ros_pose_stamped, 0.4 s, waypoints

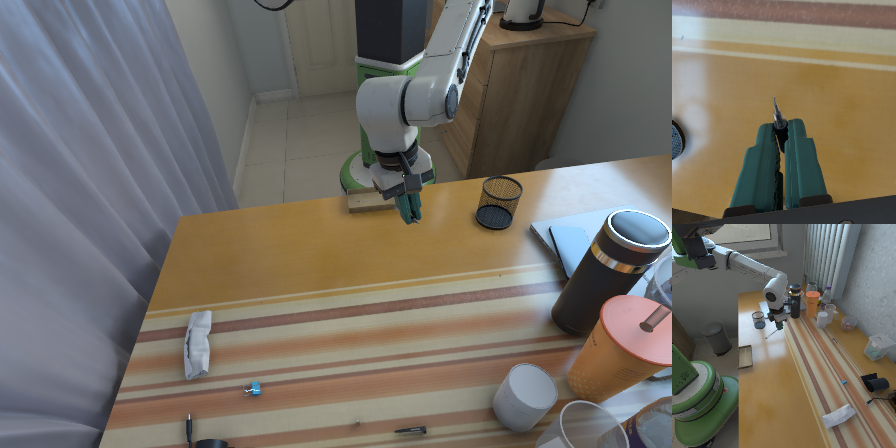R 486 440 151, -9 18 -98, 85 -49 -17, 10. Camera 917 686 620, -49 -52 -70, -65 75 -10
pose: {position: {x: 0.4861, y: 0.4400, z: 0.1514}, orientation: {x: -0.864, y: -0.494, z: -0.008, w: 0.102}}
gripper: {position: 0.0096}

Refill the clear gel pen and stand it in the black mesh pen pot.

pose: {position: {x: 0.4085, y: 0.4803, z: 0.2117}, orientation: {x: -0.764, y: -0.589, z: -0.137, w: 0.225}}
gripper: {position: 0.0004}
